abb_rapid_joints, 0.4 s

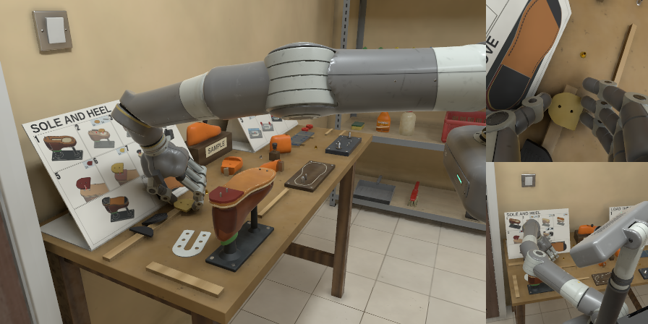R joints -29 87 -69 57 23 85 129, 746 -89 32, -12 -44 -89, -97 -13 19, 44, tips 0 -36 176, 30 31 178, 0 32 178, -30 33 178. Torso joints 780. Base. Camera 327 727 471, 28 -89 -36, -96 -29 -2
MoveAbsJ [-29.2,86.6,-68.9,56.7,22.5,85.2,129.0], vmax, fine, tool0;
g_MoveTo 44.4;
Set_thumb [0.0,-36.1,176.1];
Set_index [30.3,31.3,177.9];
Set_middle [0.0,31.6,177.8];
Set_ring [-30.3,32.7,178.4];
Set_torso [779.7];
Set_base [0.0,0.0,0.0];

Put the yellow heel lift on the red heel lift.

MoveAbsJ [-32.5,83.3,-68.5,62.6,23.1,81.5,125.2], vmax, fine, tool0;
g_MoveTo 26.8;
Set_thumb [0.0,-31.5,175.0];
Set_index [30.3,29.0,177.9];
Set_middle [0.0,30.2,177.3];
Set_ring [-30.3,27.6,177.3];
Set_base [0.2,0.0,0.0];
